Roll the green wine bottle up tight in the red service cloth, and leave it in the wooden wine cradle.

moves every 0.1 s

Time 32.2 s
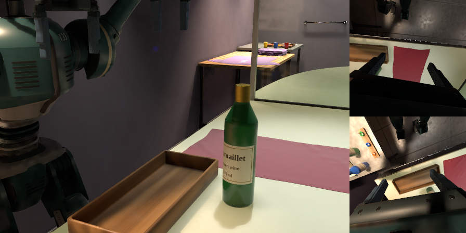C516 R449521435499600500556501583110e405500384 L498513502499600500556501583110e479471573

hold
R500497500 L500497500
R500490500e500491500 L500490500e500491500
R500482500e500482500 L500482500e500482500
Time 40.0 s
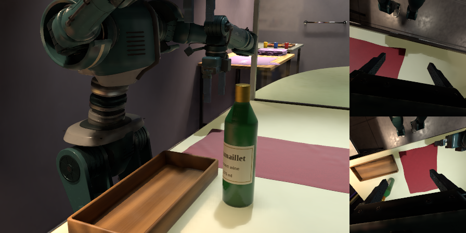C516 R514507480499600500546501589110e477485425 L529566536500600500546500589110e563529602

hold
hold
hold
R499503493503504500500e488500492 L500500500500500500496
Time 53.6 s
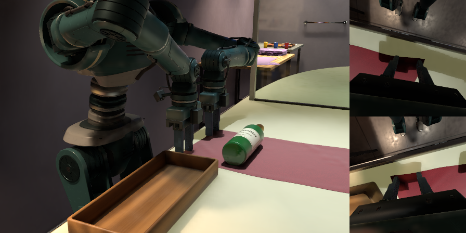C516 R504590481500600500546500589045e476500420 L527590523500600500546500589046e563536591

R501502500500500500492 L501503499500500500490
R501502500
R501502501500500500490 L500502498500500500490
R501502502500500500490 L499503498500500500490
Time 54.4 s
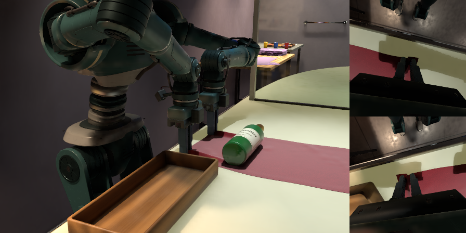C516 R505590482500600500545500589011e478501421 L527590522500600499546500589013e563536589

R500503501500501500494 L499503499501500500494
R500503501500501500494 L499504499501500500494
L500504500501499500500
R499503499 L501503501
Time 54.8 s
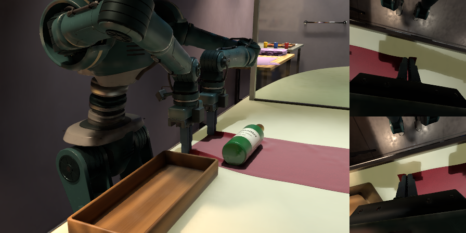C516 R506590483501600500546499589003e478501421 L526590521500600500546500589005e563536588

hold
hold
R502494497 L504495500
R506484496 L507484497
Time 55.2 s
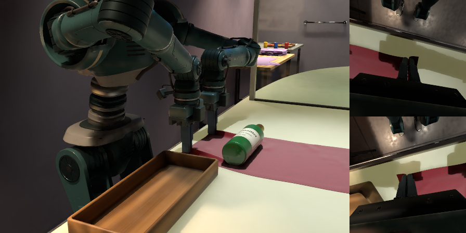C516 R507588483500600501546499589002e478500421 L527588520500600500546500589004e563536588

R513472493 L513472494
R519464490 L518464491500500500495
R526463487 L525463487
R531468483 L531467484
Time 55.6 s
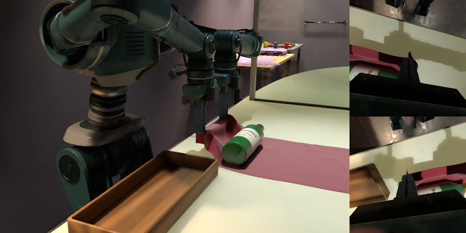C516 R516574479500600500546500589002e475494421 L536573516500600500546501589002e565529586

R535476481 L536476482
R538484480e506496505 L538485481
R537497481e510501506 L537497482
R534508482e512506506 L534508484
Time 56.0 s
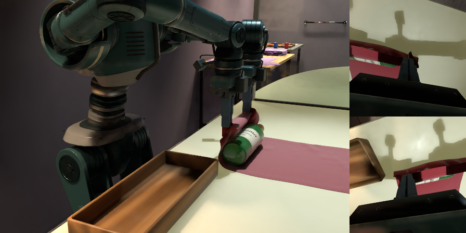C516 R532569471500600500546500589002e477492423 L551569508499600500546500589002e565524582

R529517484 L530516486
R524519486 L526519488
R522514487 L523514490
R522507488 L523507490
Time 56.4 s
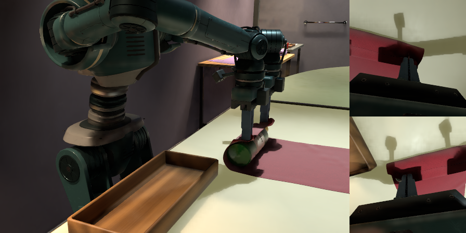C516 R543575465500600501546499589002e482497425 L562575502499600500546500589002e565526579

R520506488 L522504490
R519507489 L521504491e499497491
R516507490 L518504492e499497492
R512507492499500500524 L515504494500500499524e499499494
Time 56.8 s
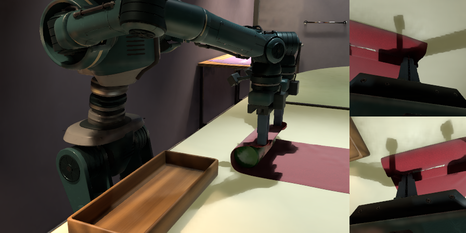C516 R551576461500600501546499589002e486500428 L570576498499600500546501589002e564525574

R507504495 L510503497e500498495
R503501497 L505500499e500498498
hold
R501498500500500500511 L500498500500500499509
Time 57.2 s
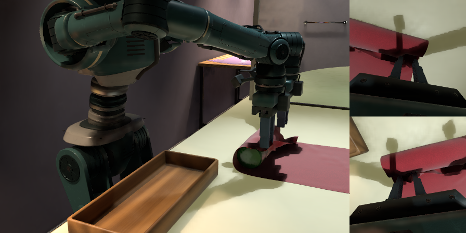C516 R553577460500600500546500589030e487500429 L572576497500600500546500589030e564525573

R502493500 L501494499
R503485500500501500514 L503487500500500500509
R505476501500507501500 L505476505
R506472504499515502515 L508469515
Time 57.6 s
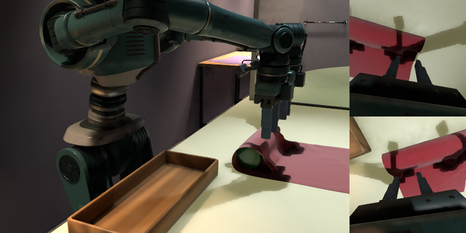C516 R554569460499600500553501585049e488498429 L573569499500600500546500589039e565522574

R504481509499525504500 L508475533
R502494514499532505510 L506487550
R501501515498535505500e513495516 L506493558
R501501515498535505510e512495516 L506494559e496496556
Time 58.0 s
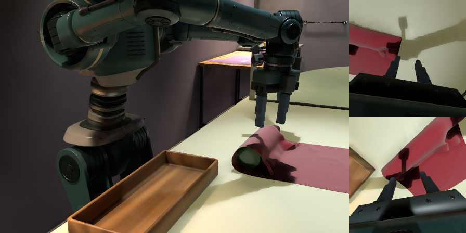C516 R555566466492600499585508551068e492495435 L577563520500600500546500589039e566520591

R500500515499535505500e511498514 L504494554e492495551
R500501516499535505511e510499513 L504495547e490496543
R501502516499535505500 L503497533
R501502516499535505512 L502499520
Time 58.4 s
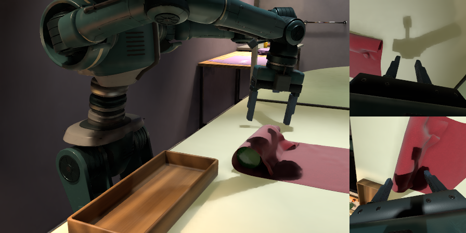C516 R556566473484599504599516501087e497494441 L579560538500600500546500589039e562518610

R500505514499534505500 L501500509
R499509513498533505508 L500500503
R498514509499526504500
R497516504499517503500
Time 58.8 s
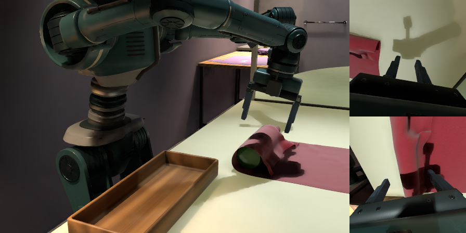C516 R555571477480598509589522460100e499496444 L579560539500600500546500589039e562518612

R498510501500508501500
R499503501
hold
hold
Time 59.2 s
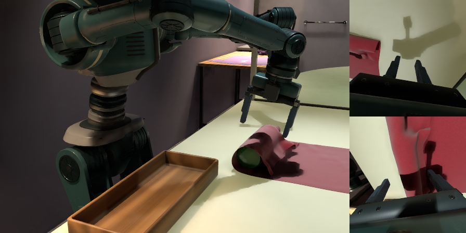C516 R554572477480598510587522456100e499497444 L579560539500600500546500589039e562518612

R503510498504500508500
R504519497508500515496
R500524500506500512500
R495521502502500504492
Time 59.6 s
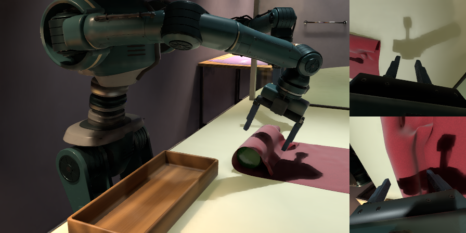C516 R555580477466592517582538458092e504507449 L579561539500600500546500589039e562518612

R493516503
R495512502500500500490
R498509501
R499505500500500500460
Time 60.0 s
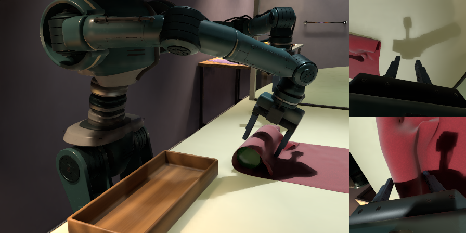C516 R553585478466592517582538458074e504510448 L579561539500600500546500589039e562518612

R499502500500500500460
R499500500500500500460
R500500500500500500490
R500500500499500498490
